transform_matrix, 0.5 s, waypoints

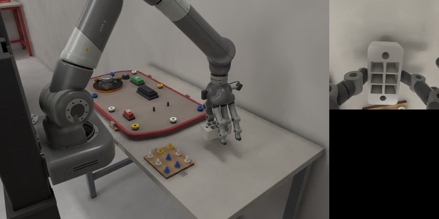R 560 -72 948, 0 -3 -100, -13 -99 3, 47, tips 0 -36 175, 30 96 176, 0 34 178, -30 96 176. Base. Camera -52 -757 1516, 43 76 -48, 86 -50 -2
matrix: 0.992 -0.129 0.002 0.560 -0.129 -0.991 -0.028 -0.072 0.006 0.028 -1.000 0.948; gripper: 0.047; thumb: 0.000 -0.036 0.175; index: 0.030 0.096 0.176; middle: 0.000 0.034 0.178; ring: -0.030 0.096 0.176
base: 0.000 0.000 0.000

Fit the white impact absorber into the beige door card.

matrix: 0.999 -0.041 -0.006 0.539 -0.041 -0.999 -0.029 0.047 -0.005 0.029 -1.000 0.958; gripper: 0.032; thumb: 0.000 -0.007 0.166; index: 0.030 0.094 0.176; middle: 0.000 -0.010 0.160; ring: -0.030 0.094 0.176
